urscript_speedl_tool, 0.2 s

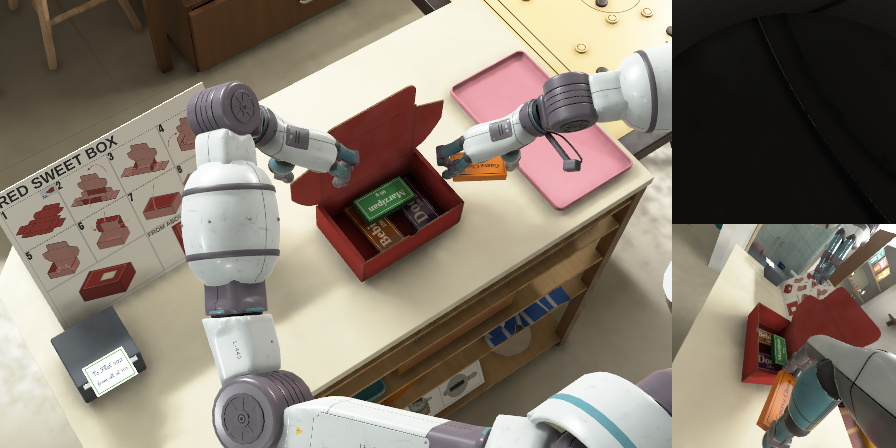R 280 1508 1016, -3 97 23, -100 -1 -9, 97, tips 21 -2 155, 29 116 157, 6 115 155. L -27 1371 904, 6 97 24, -100 6 3, 65, tips 22 -16 153, 30 -101 154, 6 -101 154. Base. Camera 1627, 1 86 51, 100 -1 0

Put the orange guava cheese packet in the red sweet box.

speedl(in_tool([0.055, 0.163, -0.018, -0.17, -0.05, -0.71]), a=5) # right
rq_move(78) # right
set_thumb([0.000, 0.000, 0.000]) # right
set_index([0.000, 0.000, 0.000]) # right
set_middle([0.000, 0.000, 0.000]) # right
speedl(in_tool([0.000, 0.000, 0.000, 0.00, 0.00, 0.00]), a=5) # left
rq_move(115) # left
set_thumb([0.000, 0.000, 0.000]) # left
set_index([0.000, 0.000, 0.000]) # left
set_middle([0.000, 0.000, 0.000]) # left
set_base([0.000, 0.000, 0.00])
